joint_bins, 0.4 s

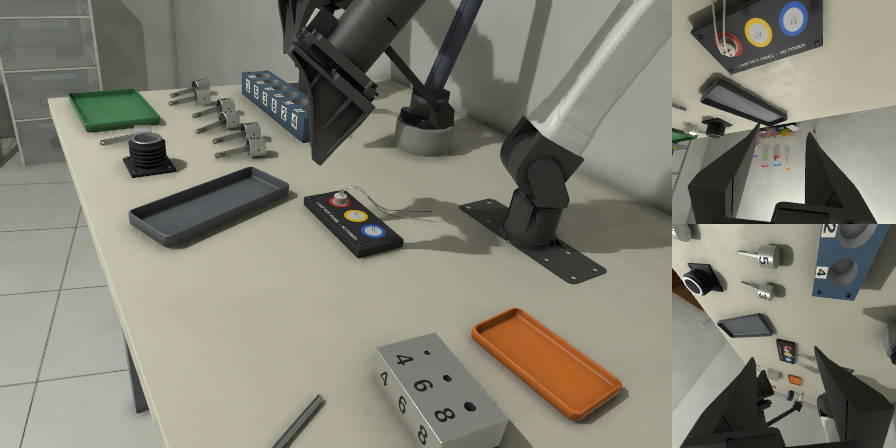R joints 68 -19 118 49 96 -36, 209 -56 953, 30 44 -84, -91 -12 -39, 75. L joints 29 -23 130 37 100 -4, 316 193 915, 59 -14 -79, 44 88 18, 60. Camera 596 671 1143, -47 -72 -51, -86 50 9

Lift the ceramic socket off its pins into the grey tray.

128 128 128 128 128 128 255 178 76 189 92 156 186 190
